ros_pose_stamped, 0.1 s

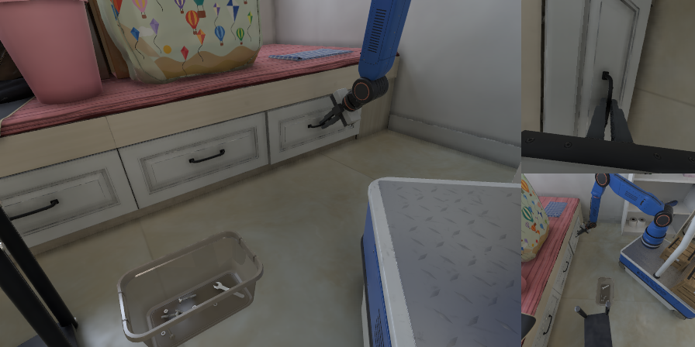R 1033 375 154, 54 54 -65, -46 -46 -76, 10. Camera -94 339 557, 84 24 -49, 24 -97 -8
pose: {position: {x: 1.0332, y: 0.3755, z: 0.1542}, orientation: {x: -0.839, y: 0.347, z: -0.161, w: 0.387}}
gripper: {position: 0.0098}

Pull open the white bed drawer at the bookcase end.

pose: {position: {x: 1.0057, y: 0.3487, z: 0.1540}, orientation: {x: -0.843, y: 0.350, z: -0.155, w: 0.377}}
gripper: {position: 0.0000}
